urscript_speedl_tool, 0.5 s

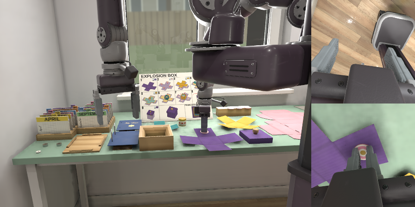R 223 354 933, 0 100 0, 21 0 98, 15. L -112 169 565, 0 100 0, 89 0 45, 94. Base. Camera 375, -1 23 97, 100 3 0

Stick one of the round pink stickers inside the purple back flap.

speedl(in_tool([0.000, 0.000, 0.021, 0.00, 0.00, 0.00]), a=5) # right
rq_move(214) # right
speedl(in_tool([-0.001, 0.000, 0.000, 0.00, 0.00, 0.00]), a=5) # left
rq_move(0) # left
set_base([0.000, 0.000, 0.000])
